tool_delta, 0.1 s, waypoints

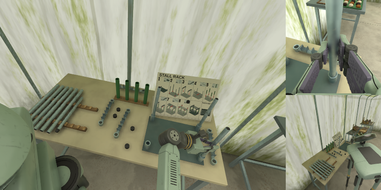R 378 599 302, 92 37 9, 11 -1 -99, 18. Base. Camera 781, 6 70 72, 100 -9 0

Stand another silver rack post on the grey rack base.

R477500509500499500482 B500499500
